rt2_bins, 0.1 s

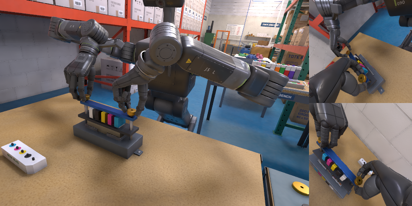R 484 -105 943, 0 0 -100, 97 24 0, 28, tips 15 25 124, 24 69 125, 6 69 125, -10 41 63, -21 39 57. L 487 84 944, 0 0 -100, 21 98 0, 28, tips 15 -25 124, 24 -69 125, 6 -68 125, -10 -41 63, -22 -39 58. Base. Camera 884 333 1161, -84 -38 -38, -44 89 9

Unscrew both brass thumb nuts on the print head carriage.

0 128 128 128 128 129 86 200 128 130 128 128 126 128 128 126 128 128 128 128 128 128 128 129 128 128 128 128 86 203 128 126 128 128 130 128 128 130 128 128 128 128 128 128 128 128 128 128
